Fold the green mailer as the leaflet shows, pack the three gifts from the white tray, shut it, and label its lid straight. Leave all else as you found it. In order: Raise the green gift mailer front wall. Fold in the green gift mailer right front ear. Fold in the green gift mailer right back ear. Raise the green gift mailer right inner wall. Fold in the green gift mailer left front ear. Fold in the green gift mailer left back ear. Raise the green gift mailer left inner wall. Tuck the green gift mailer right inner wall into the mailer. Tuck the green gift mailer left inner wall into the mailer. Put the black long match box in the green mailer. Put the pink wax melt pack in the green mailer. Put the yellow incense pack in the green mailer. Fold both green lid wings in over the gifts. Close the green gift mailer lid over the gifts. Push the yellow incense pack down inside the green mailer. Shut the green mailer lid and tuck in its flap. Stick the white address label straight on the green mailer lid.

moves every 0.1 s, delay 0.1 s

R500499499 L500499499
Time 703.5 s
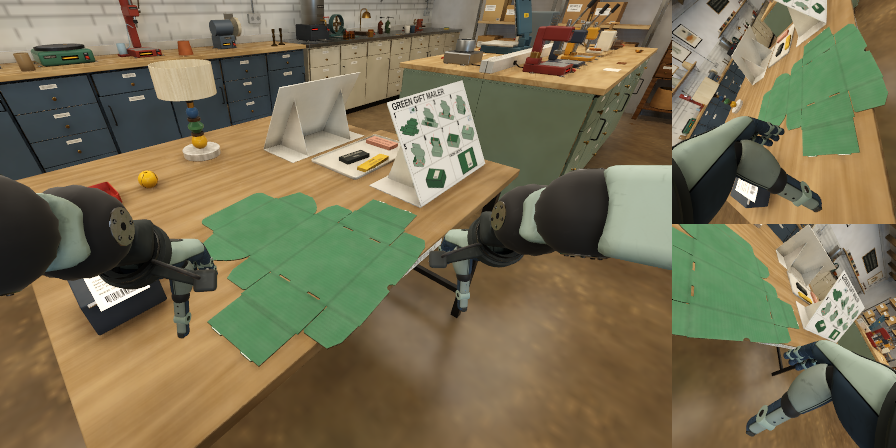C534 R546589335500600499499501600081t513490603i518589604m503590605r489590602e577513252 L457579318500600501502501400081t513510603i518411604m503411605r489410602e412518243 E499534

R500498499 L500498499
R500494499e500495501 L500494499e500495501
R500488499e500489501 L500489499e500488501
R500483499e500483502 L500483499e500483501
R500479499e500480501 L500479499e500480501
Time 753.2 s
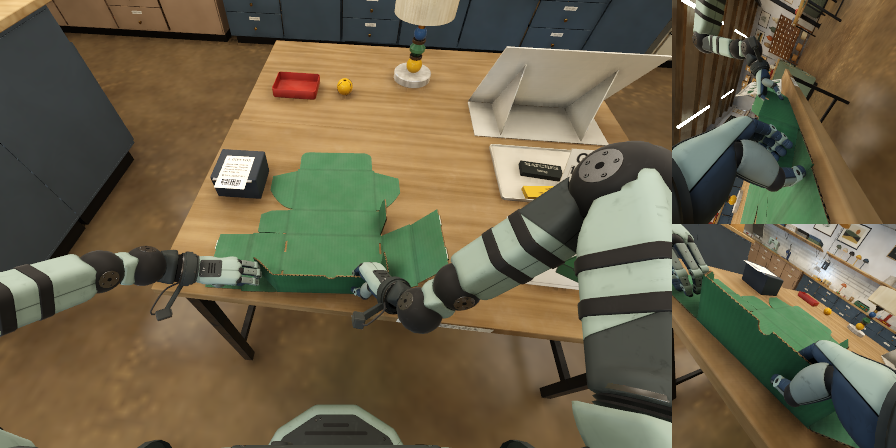C554 R512658317463593505486489598000t516540600i516549604m504547603r490546602e577561303 L456658324536590524407536505026t513480604i517441605m503441605r490441602e385581269 E500554

L524499518488500498500r499498500
L525498512487500500500
L524498507487500502500r499500500
L522496503487499506500r500501500
L522496500487500508500m500498500
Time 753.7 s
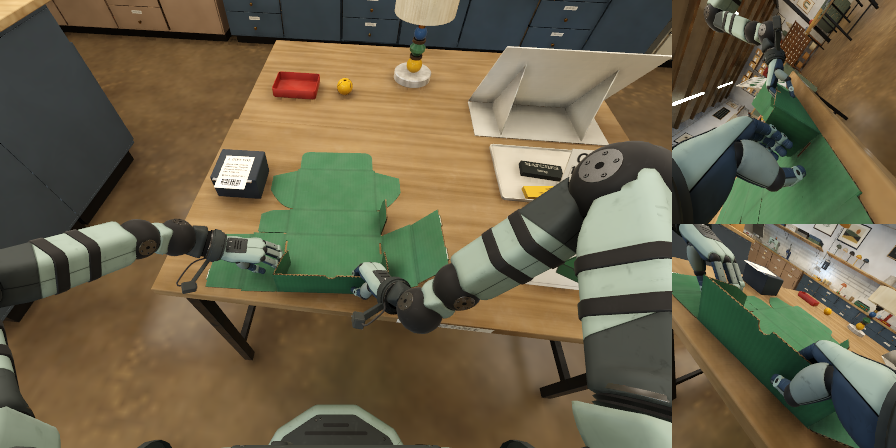C554 R512658316463593504486490598000t517540600i516548604m504547603r490546602e577561303 L468657330536593502407537496026t513480604i517442605m503442605r489440602e396582283 E500554

L522496497487501509500m500499500
L521496493487501509500
L519497489492500506500e510497510
L515498487497500502500i501499500e501502500
L500495498501500499500
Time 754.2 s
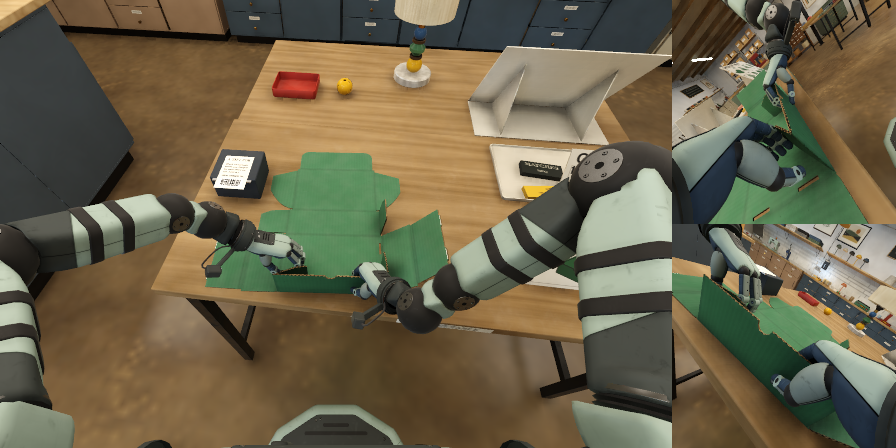C554 R511658316463593504486490598000t517540600i516548604m504547603r490546602e577561303 L478655327524596484403523491026t513480604i517442605m503441605r489441602e402579290 E500554

L485492512504500497500i501499500
L481491513506500496500
L484490507508500495500
L487490504508499494500
L487489504507498494500t500502500i500497500m500498500r500498500
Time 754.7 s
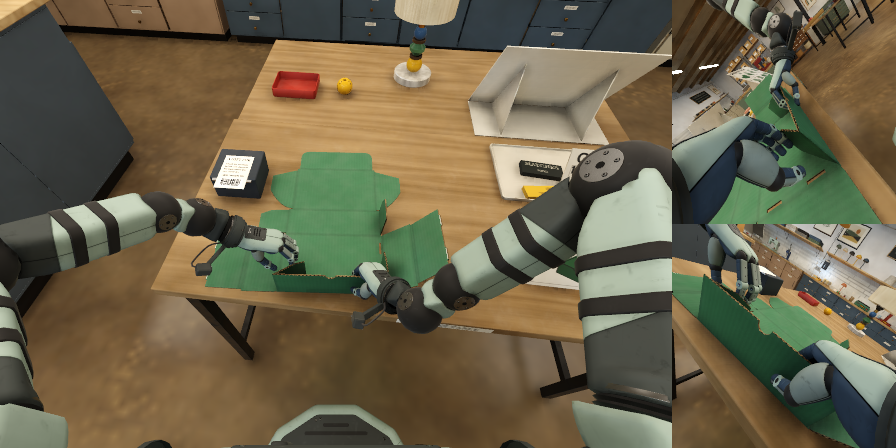C554 R512657316463593504485490598000t517540600i516549604m504547603r490546602e577561303 L473650329530595493405529493026t513480604i518441605m503441605r489441602e396578284 E500554

L487480504504494493500t500506500i499493500m500495500r500494500
L488469505500488493500t500509500i499490500m500492500r500492500
L488466508498485493500i500493500
R501511499 L487470514498485492500i500497500
R503503497 L486481524498485492500
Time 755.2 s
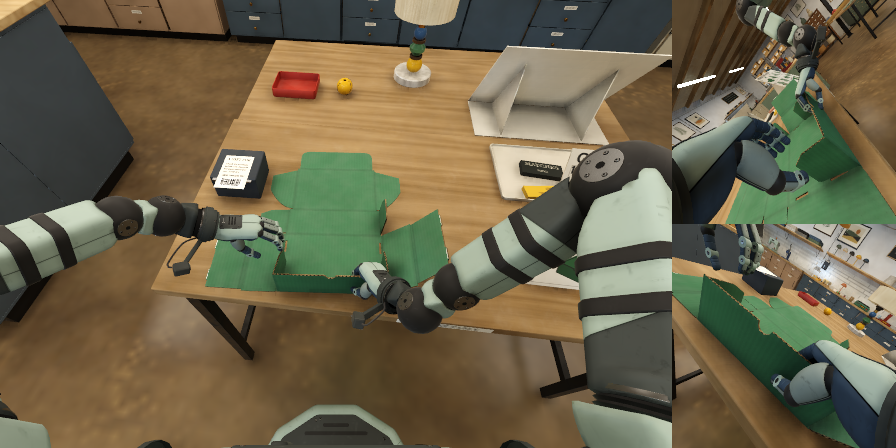C554 R512657317463593504486490598000t517540600i516549604m504547603r490546602e577561303 L466637333542591502412541478043t513488604i518432605m503433605r489433602e387576274 E500554

R505494496499498498500 L487493531497485493500i500501500
R507486494499497499500 L489502534497486493500e504514503
R507478493499497500500t502523486i500480491m500493496 L491507534498485492500
R507476492 L492512531498485493500
R507476493500498500500 L491518529499486493500
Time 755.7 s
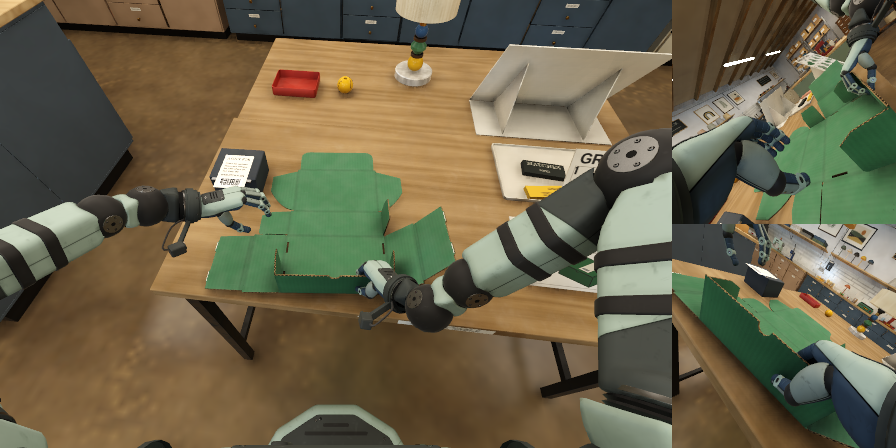C554 R514650313464593502482491598000t517540600i518550605m504548604r490546602e581551298 L461635349553584511428551454044t513489604i518432605m503432605r489432602e389582274 E500554

R507477494500497500500 L492529524499490495500
R506479495500497500500 L494538519500494498500
R504487497 L496543514500497499500
L497542509500499500500
L498528504
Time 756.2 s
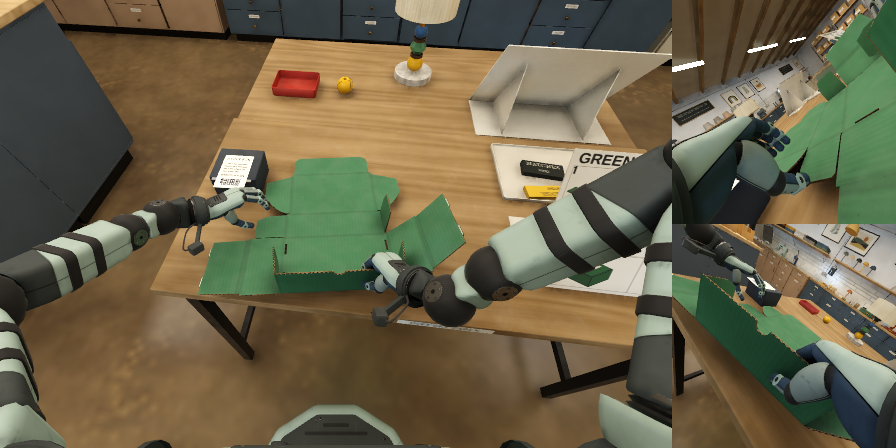C554 R517641311464593501478491597000t518540601i520549605m505547604r490546602e584543293 L457653361557581516438555444044t513489604i518432605m503432605r489432602e399595281 E500554

hold
hold
Rt501524484i497479489 Lt498502500
L502501499t498503500
L508501498t498504500
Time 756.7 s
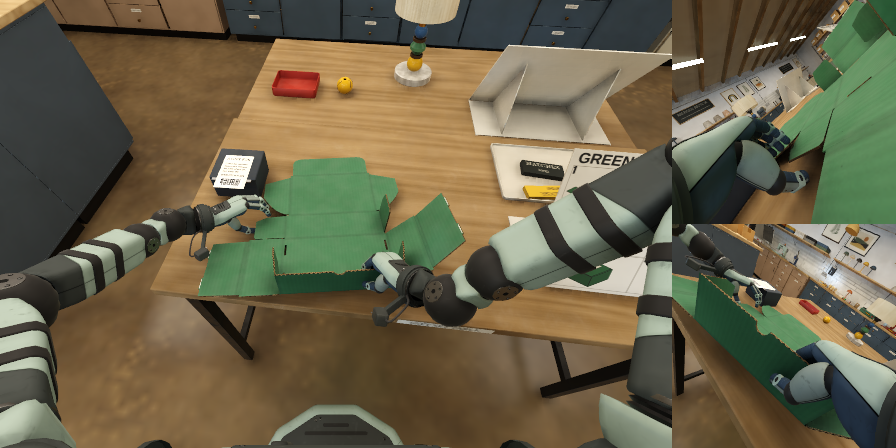C554 R517641311464593501478491597000t518540601i519549605m505548604r490546602e584543294 L457657362556581516438555444042t514487604i518433605m503432605r489432602e400596281 E500554

R501500499499500500500i500480490r500495498 L516501497500499500500
L521502496t499504501
R501502499 L520502496500499500500
R501515498r501498499 L513502497t501505501
R501530497
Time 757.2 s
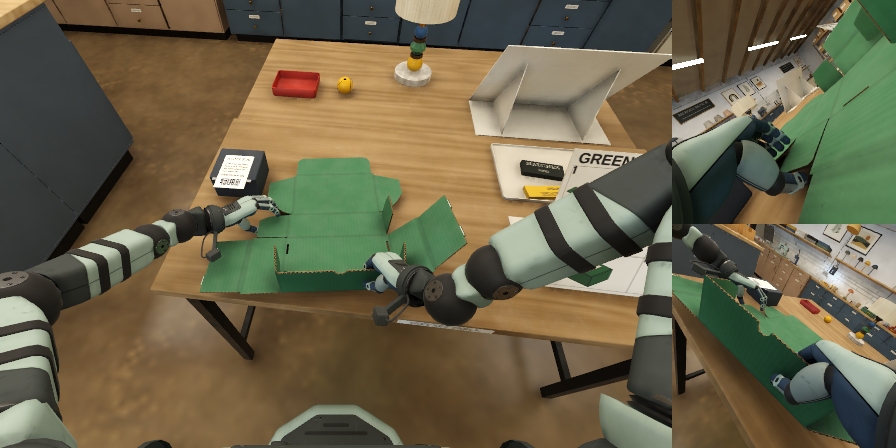C554 R517642311464593500478491597000t517540601i516549605m504547604r489544602e585546295 L464657362556581518439555443042t510487604i518433605m503432605r489432602e401596282 E500554

R501538496 L503503498t502506500
R502537496 Lt503506500
R502527497
R501516500 L503502497
R501512504 L505497497500501501500t504505501
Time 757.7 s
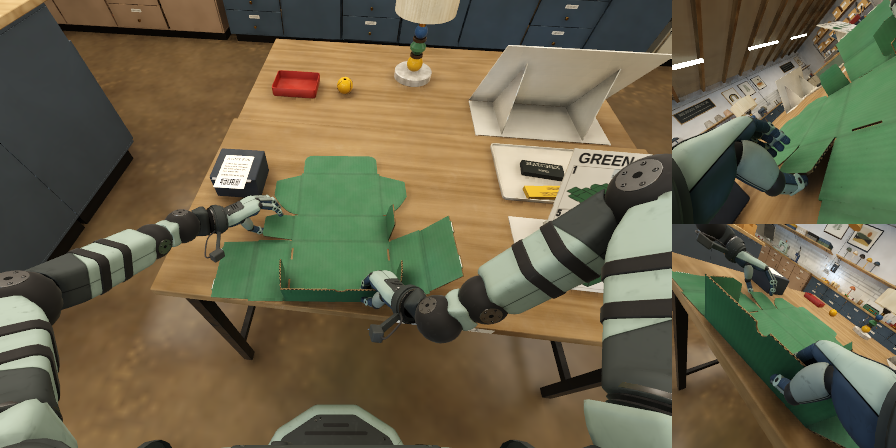C554 R517657310463593501479490597000t517540601i516549604m504547603r490544601e586563299 L464657362556581518439555443043t511488604i518433605m503432605r489432602e401596283 E500554

R501513509t501524484i501481491r500497498 L509491498500501504500e497494500
R501512508 L515484500501502507500e497486503
L520479501503504510500t503500500e499480507
R501510501 L526480501503505512500t500497500
L530485501502505512500t499496499
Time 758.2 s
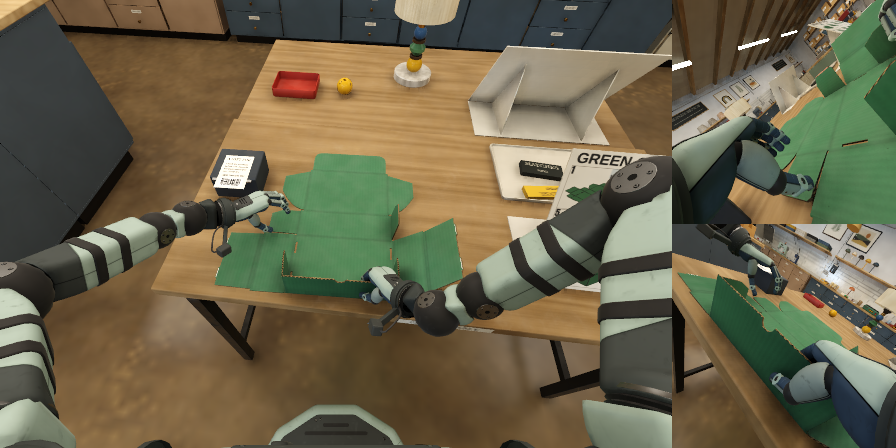C554 R517658314463593501479490597000t519540600i516549604m504546602r490542600e586563299 L470651362548586518432550447048t514493605i518433605m503432605r489432602e400591285 E500554

L534492501502505513500t498496499
L536498502502505513500
L535508502501505513500t499499500
L531517502501504512500
L524522501501503508500
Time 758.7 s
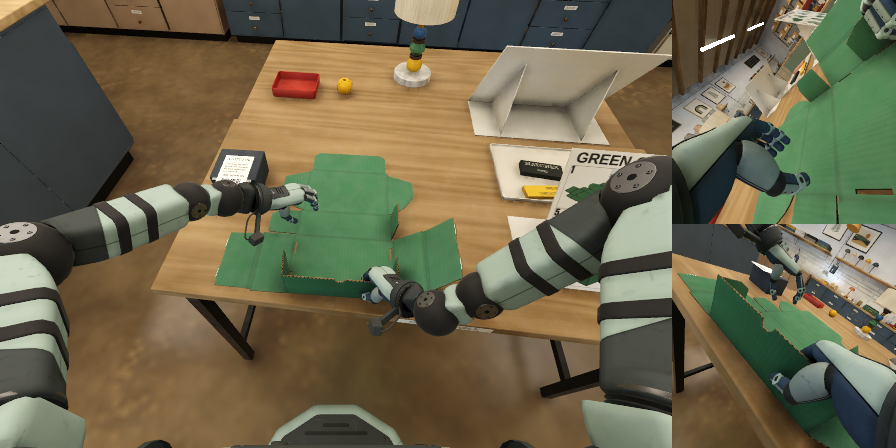C554 R516658314463593501479490597000t519540600i516548604m504546602r490542600e585563300 L488650362527595518416532456044t513489604i518433605m503432605r489432602e413583297 E500554

L516523501
L508516500
L501504500
L488486500e487494494
L477471499
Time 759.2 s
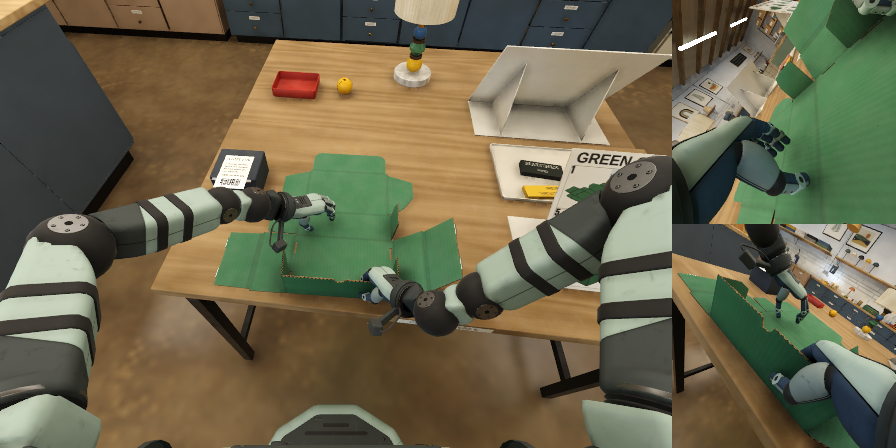C554 R516658314463593501478490597000t519540600i516548604m504546602r490542600e585563300 L494657362522596518414528458044t513489604i518433605m503432605r489432602e418586298 E500554

L470472499
L467482498
L469492498
L474494498
L482482496498499497500
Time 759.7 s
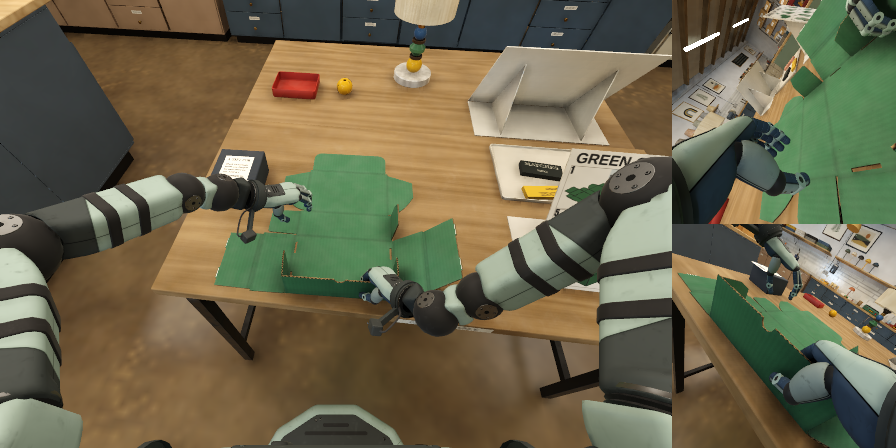C554 R516658314463593501479490597000t519540600i516548604m504546602r490542600e586563300 L479647361522596518414528458044t513489604i518433605m503432605r489432602e406579293 E500554

L486469491496498495500
L480477480496498494500
R501508500 L471494469496498494500e468501469
R501500499 L466505464496498494500e468506465
R501491498 L466507464496498494500e471505462
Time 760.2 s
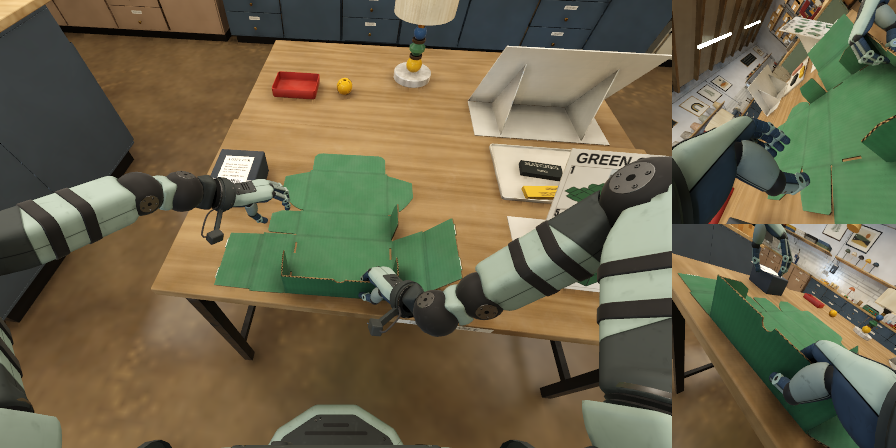C554 R516658314463593501478490597000t519540600i516549604m504546602r490542600e585563300 L468638352529595514418533454044t513489604i518433605m503432605r489432602e394575282 E500554

R500483497 L467506463496499494500e475504463
R501476495500500500500 L467506460496499494500
R501475494 L467505460496498494500
R501477495 L467507462496498494500
R501486497 L469515468496498494500
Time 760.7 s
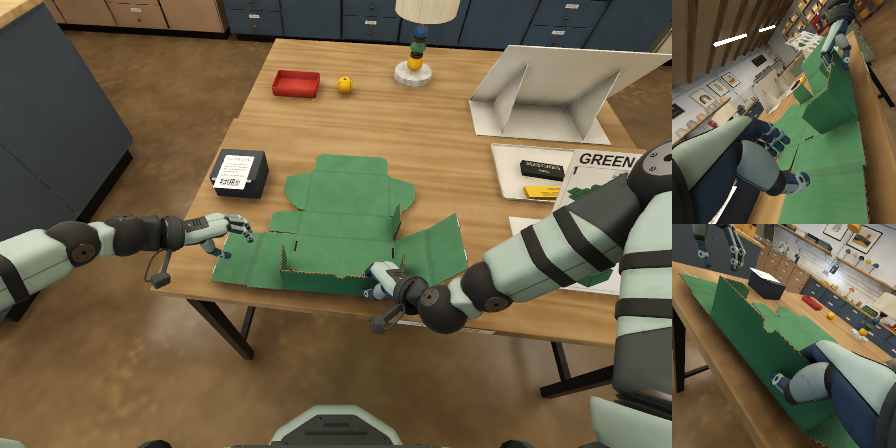C554 R517648311464593501478491597000t519540600i516549604m504546603r490542600e586551296 L448641330540591508424538448044t513489604i518433605m503432605r489432602e379577256 E500554

L471525475495498494500
L477537486495498495500
L485541495496499495500
L493528499498499497500
L498510499
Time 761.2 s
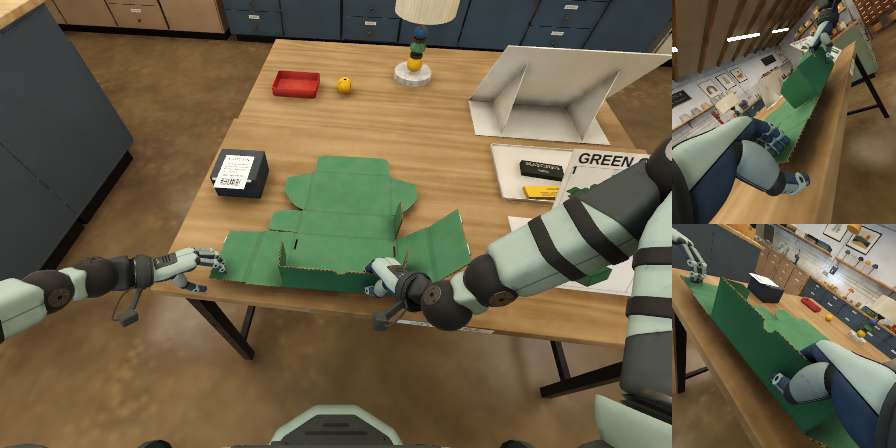C554 R517646311464593501478491597000t519540600i516549604m504546603r490542600e586549296 L437656322549587503429541443044t513489604i518433605m503432605r489432602e379581254 E500554

hold
Lt499501500
hold
Lt499503500
L500489500500500500500m500502500
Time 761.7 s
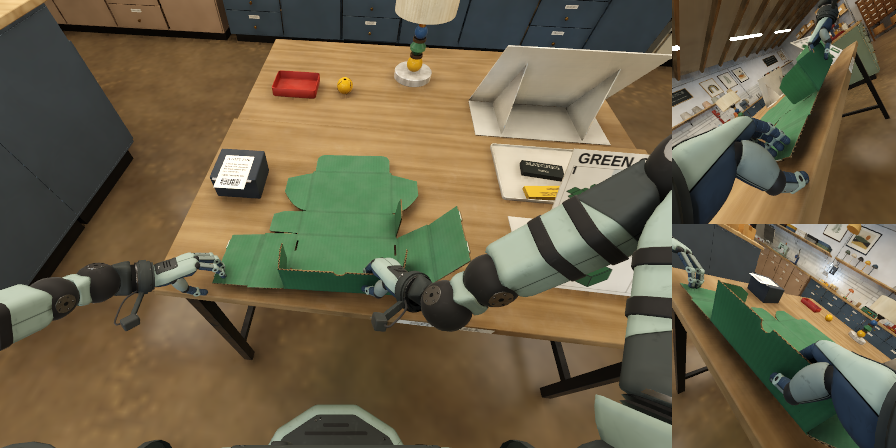C554 R517646311464593501478491597000t519540600i516549604m504546603r490542600e586549296 L436658322550587503430542442043t513487604i518433605m503431605r489432602e379582255 E500554

L498468502502501499500
R501494499 L502457509503502497500t500501500m500501500
R501485500t500524485i501479490m500493496r500500501e500485494 L509460520503502497500
R501484501 L518474531503502497500t500499500m500499500
R501491501 L525488538503501498500
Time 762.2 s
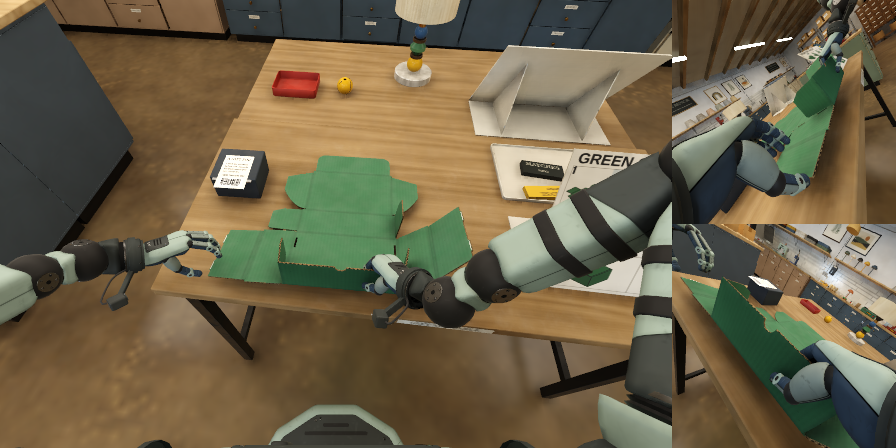C554 R517641312464593501478491597000t519541600i516549605m505546603r490542601e586544294 L439641330553585505430547446044t512490604i518433605m503433605r489432602e379578256 E500554

Ri500478490r500498499 L529499541504501498500e518513539
L530502542504501497500e522516539
L529502541503501497500e526516540
R501499498 L529502540503501498500e529515538
L528507539503501499500
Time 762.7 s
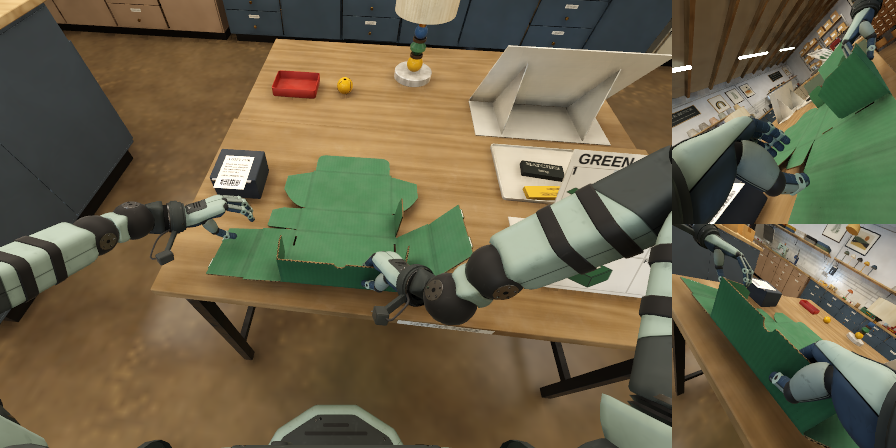C554 R517641311464593501478491597000t520541601i518550605m505546603r490541600e586544293 L454642352557581508431553451044t512489604i518433605m503432605r489432602e391585275 E500554

L526516537
R501500499 L521527531
L514539521
L507535512
Rt500524484i498477488m499493497 L502517504
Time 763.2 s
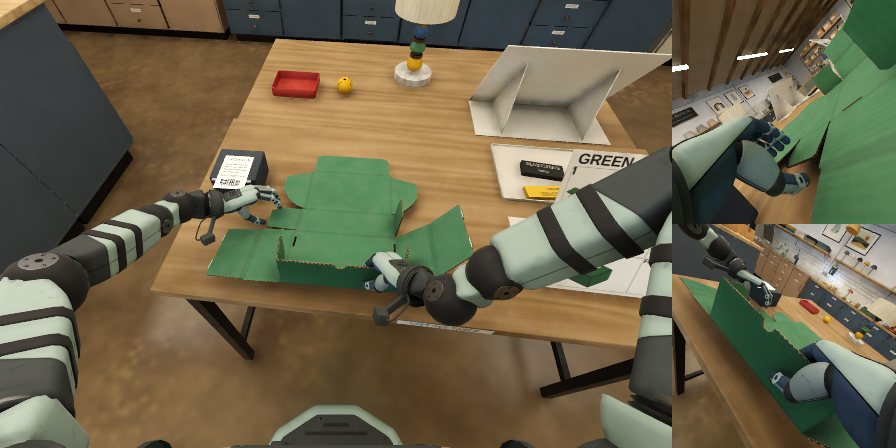C554 R517641311464593501478491597000t520541601i518549605m505546603r490541600e585544293 L464657366558581509431554452044t512489604i518433605m503432605r489432602e411598289 E500554

L500503500
Lt500503500
hold
L505501499t500504501
Rr500500501 L515501499500501500500t500505501
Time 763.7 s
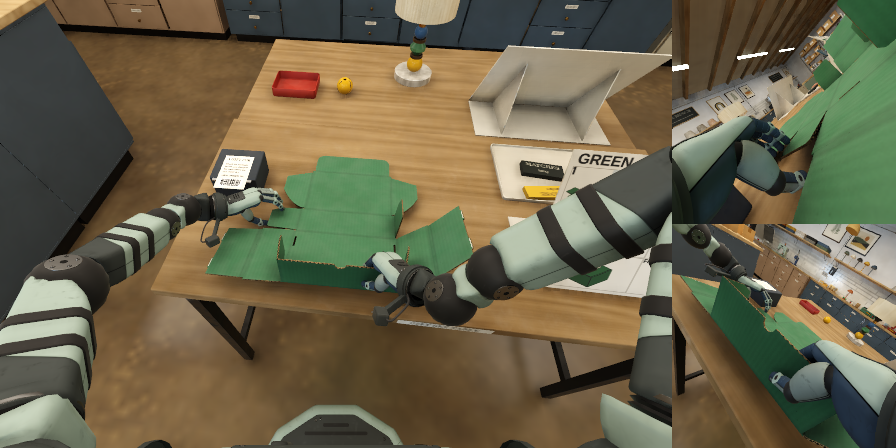C554 R517641311464593501478491597000t520541601i518549605m503545603r490541600e586544293 L464657368558581510432554452042t513487604i518433605m503432605r489432602e412599290 E500554

L522502499t499505501
Rr500498500 L525502500500501500500
R501508498r501500500 L522503499t500505500
R500524497r500502500 L514503498t500505500
R500536496 L509503497t501505500
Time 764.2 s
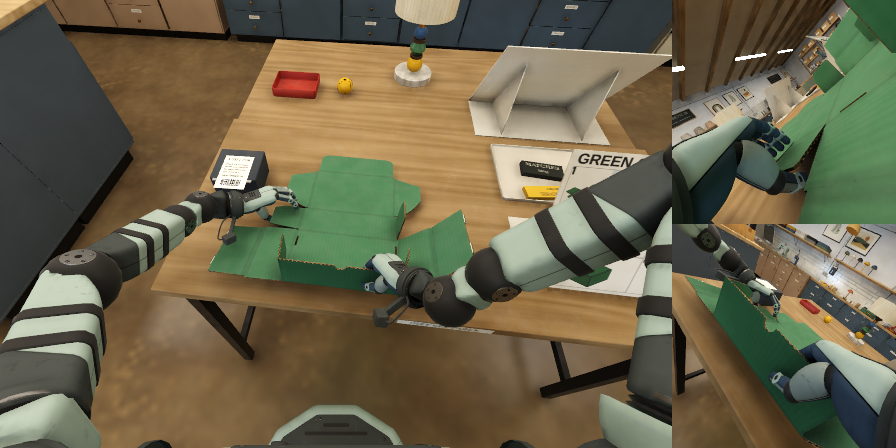C554 R517645311464593501478491597000t520541601i518549605m503545603r490542601e586549295 L474657369558581509431555453043t511488604i518433605m503432605r489432602e416599292 E500554

R500540496t499524484m501495497r500499499 L508503497t501505500
R501532497 L507504497
R501521498 Lt502505500
R501512502 Lt502505501
R502510507 Lt503505501
